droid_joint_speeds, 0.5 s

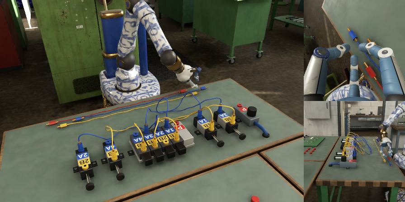R joints -37 11 -19 126 61 55 56, 358 284 61, -11 67 -73, 13 -72 -68, 22, tips 0 -19 146, 17 9 147, -17 9 147. Torso joints 431. Base. Camera 1383 -368 701, -79 31 -53, 39 92 -3

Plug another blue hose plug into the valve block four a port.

[-0.05, 0.07, 0.06, -0.01, 0.10, -0.09, -0.02, 0.84, 0.000, 0.000, 0.000, 0.000, 0.000, 0.000, 0.000, 0.000, 0.000, 0.000, 0.000, 0.000, 0.000]
